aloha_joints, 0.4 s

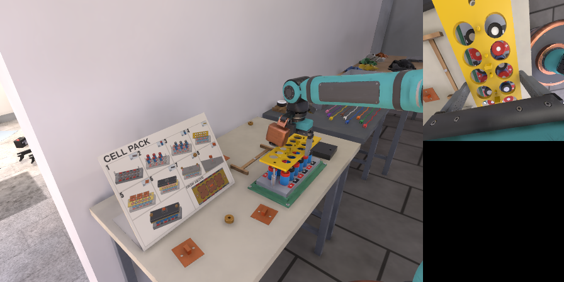R joints 11 -9 111 0 77 -109, 555 -95 133, 0 -1 -100, -99 -15 1, 104. Base. Camera 93 638 605, 71 -53 -46, -62 -78 -5
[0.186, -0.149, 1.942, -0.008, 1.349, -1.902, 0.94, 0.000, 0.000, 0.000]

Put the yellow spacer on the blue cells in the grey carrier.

[0.187, -0.145, 1.974, -0.008, 1.313, -1.902, 0.85, 0.000, 0.000, 0.000]
